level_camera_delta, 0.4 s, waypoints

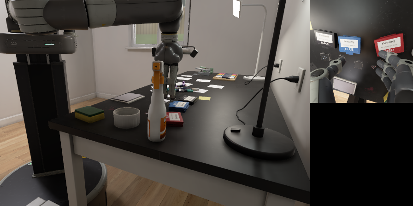R 59 158 748, 5 99 16, -34 17 -93, 93, tips 0 -59 176, 30 57 178, 0 57 178, -30 58 178. Camera 262, 1 29 96, 100 -2 0

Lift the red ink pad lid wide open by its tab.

R506508448487582510501t500500500i500500500m500500500r500500500
